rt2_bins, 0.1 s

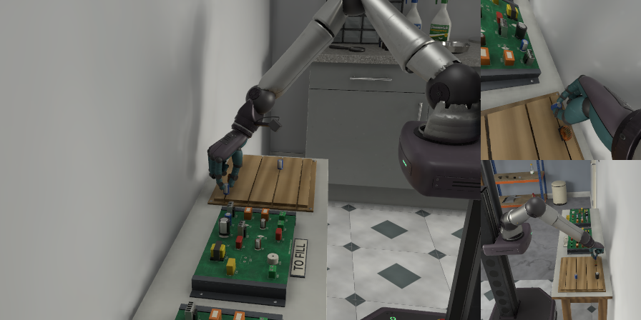R 577 -10 29, 2 2 -100, 72 70 3, 4, tips 15 33 124, 16 59 126, 7 44 74, -10 40 65, -21 39 59. Base. Camera 347 1111 586, 15 -91 -39, -99 -17 -1

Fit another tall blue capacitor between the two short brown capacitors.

0 128 128 129 128 128 128 255 128 130 127 128 126 127 128 128 128 128 128 128 128 128 128 128 128 128
